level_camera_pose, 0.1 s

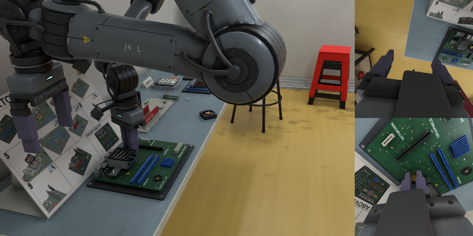R -161 498 883, 0 100 0, 71 0 -70, 14. L -252 285 571, 0 100 0, 27 0 96, 94. Base. Camera 550, -2 42 91, 100 5 0
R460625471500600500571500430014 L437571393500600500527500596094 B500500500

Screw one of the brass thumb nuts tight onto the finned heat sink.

R460625470500600500556500417000
